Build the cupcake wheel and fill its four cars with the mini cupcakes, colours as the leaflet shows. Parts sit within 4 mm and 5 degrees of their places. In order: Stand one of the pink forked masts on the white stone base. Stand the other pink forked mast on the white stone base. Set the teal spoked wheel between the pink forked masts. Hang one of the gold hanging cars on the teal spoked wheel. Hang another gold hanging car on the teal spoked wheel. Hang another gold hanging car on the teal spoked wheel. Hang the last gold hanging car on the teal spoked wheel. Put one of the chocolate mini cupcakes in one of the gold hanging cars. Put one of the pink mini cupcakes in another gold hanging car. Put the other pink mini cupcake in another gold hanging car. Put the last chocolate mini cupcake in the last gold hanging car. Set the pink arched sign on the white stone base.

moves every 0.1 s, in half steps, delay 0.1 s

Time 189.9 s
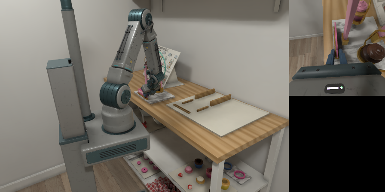C523 R495646581469575559588499547009e494519520

hold
hold
R500500500500500500508
hold
hold
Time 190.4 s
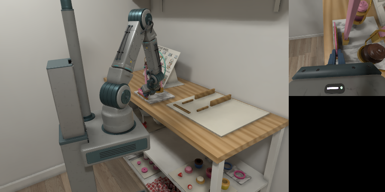C523 R494646581469575559588499547006e494519520

hold
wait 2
R504488491
R510474481
R512456468
R512440460
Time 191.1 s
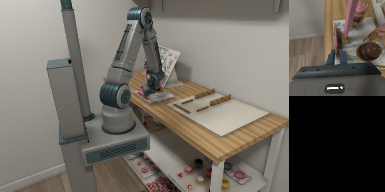C523 R496642578469575559588499547014e494518517

R503420456
R489406459
R478404464
R475414469499500502540
R480432478499500502540
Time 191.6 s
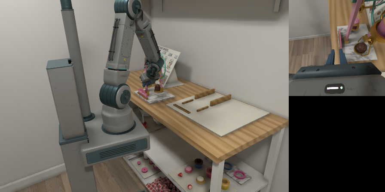C523 R495623569470575559588499547014e482505497

R484450486500500500540
R490474492500498500526
R495490497
hold
hold
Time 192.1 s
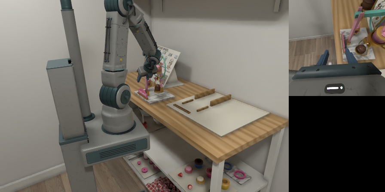C523 R491612566469575559588500547066e474501486

hold
hold
hold
hold
hold
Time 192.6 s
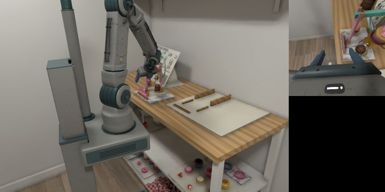C523 R491612566469575559588500547080e474501486

hold
hold
hold
hold
hold
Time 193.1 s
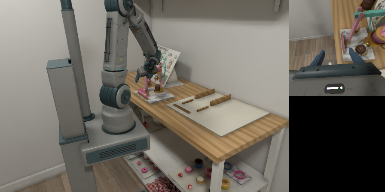C523 R491612566469575559588500547080e474501486

done
